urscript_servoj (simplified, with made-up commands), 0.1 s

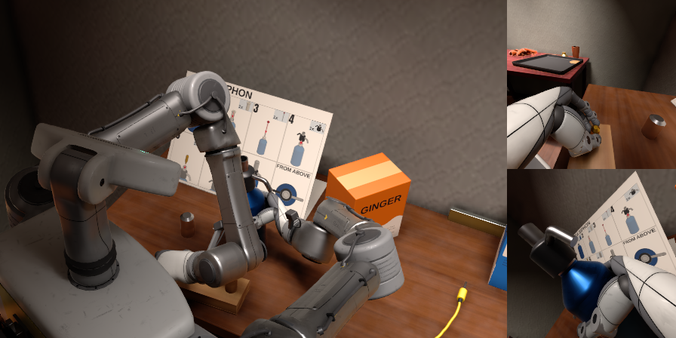R joints 83 9 -107 53 -139 -36 -49, 573 270 125, -58 77 -25, 80 60 1, 72, tips 11 4 133, 25 95 135, 8 89 137, -10 96 132. L joints 93 29 -129 114 -91 86 69, 391 275 67, 42 44 -79, 72 -69 0, 11, tips 16 -33 134, 26 -61 135, 6 -60 135, -11 -45 61. Torso joints 810. Base. Camera -215 -567 1212, 54 54 -64, 72 -69 3
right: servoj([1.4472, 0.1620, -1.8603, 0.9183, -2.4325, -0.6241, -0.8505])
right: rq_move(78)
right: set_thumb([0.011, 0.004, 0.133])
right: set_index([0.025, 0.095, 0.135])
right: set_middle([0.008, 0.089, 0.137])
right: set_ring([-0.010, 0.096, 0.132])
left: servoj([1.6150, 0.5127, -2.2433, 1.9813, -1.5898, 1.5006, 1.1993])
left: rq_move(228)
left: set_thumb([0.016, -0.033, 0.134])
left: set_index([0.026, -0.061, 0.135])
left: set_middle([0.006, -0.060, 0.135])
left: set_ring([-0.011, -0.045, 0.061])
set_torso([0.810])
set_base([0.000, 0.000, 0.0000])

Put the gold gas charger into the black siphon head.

right: servoj([1.4425, 0.1623, -1.8578, 0.9141, -2.4297, -0.6364, -0.8405])
right: rq_move(115)
right: set_thumb([0.001, 0.031, 0.131])
right: set_index([0.024, 0.074, 0.136])
right: set_middle([0.007, 0.068, 0.131])
right: set_ring([-0.010, 0.090, 0.132])
left: servoj([1.6572, 0.5388, -2.2278, 2.0254, -1.5650, 1.5170, 1.1988])
left: rq_move(255)
left: set_thumb([0.017, -0.043, 0.131])
left: set_index([0.025, -0.056, 0.133])
left: set_middle([0.006, -0.055, 0.133])
left: set_ring([-0.011, -0.047, 0.060])
set_base([0.000, 0.000, -0.0002])
